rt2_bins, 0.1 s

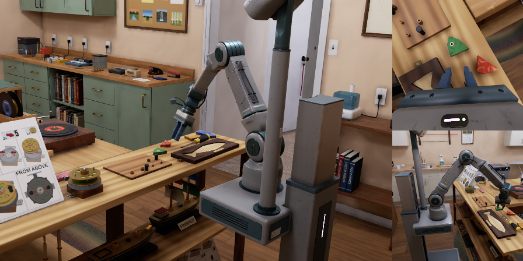R 585 -42 68, 14 42 -90, 95 -31 1, 30. Base. Camera -832 1265 658, 67 -68 -28, -70 -71 4

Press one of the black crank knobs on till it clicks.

0 123 146 129 131 126 120 185 128 128 128
